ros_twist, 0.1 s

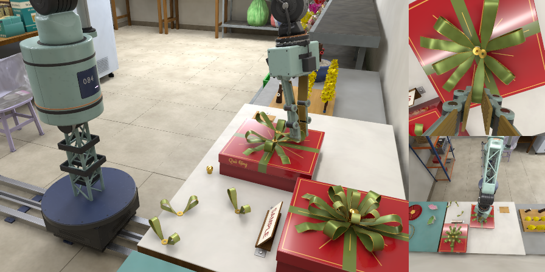R 1054 -204 147, 21 -13 -97, 53 85 0, 19. Base. Camera 1130 -1101 600, -33 81 -48, 93 38 -1

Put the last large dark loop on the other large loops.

twist: {linear: {x: -0.016, y: -0.027, z: -0.006}, angular: {x: 0.00, y: 0.00, z: 0.00}}
gripper: {position: 0.018}
cmd_vel: {linear: {x: 0.000, y: 0.000}, angular: {z: 0.00}}
